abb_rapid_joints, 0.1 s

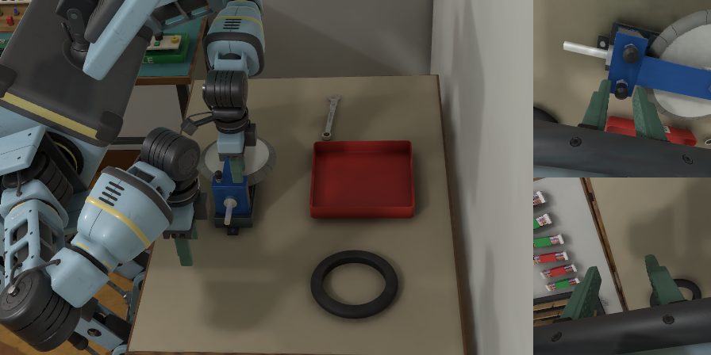R joints 140 75 -80 129 -67 109 -123, 357 -340 236, -1 0 -100, 0 100 0, 52. L joints 142 8 -101 106 -73 77 -86, 397 -33 136, 0 0 -100, 0 100 0, 27. Torso joints 341. Base. Camera 679 -1379 1322, -12 74 -66, 99 9 -9
T_ROB_R: MoveAbsJ [140.4,75.5,-79.7,128.6,-67.3,109.0,-122.6], vmax, fine, tool0;
T_ROB_R: g_MoveTo 52.3;
T_ROB_L: MoveAbsJ [141.8,8.4,-100.9,106.4,-72.7,77.2,-86.0], vmax, fine, tool0;
T_ROB_L: g_MoveTo 26.8;
Set_torso [341.3];
Set_base [0.0,0.0,0.0];

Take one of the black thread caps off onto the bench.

T_ROB_R: MoveAbsJ [140.4,75.4,-79.6,128.6,-67.3,109.0,-122.5], vmax, fine, tool0;
T_ROB_L: MoveAbsJ [141.8,8.4,-100.8,106.4,-72.7,77.2,-86.1], vmax, fine, tool0;
T_ROB_L: g_MoveTo 0.0;
Set_base [0.0,-0.2,0.0];
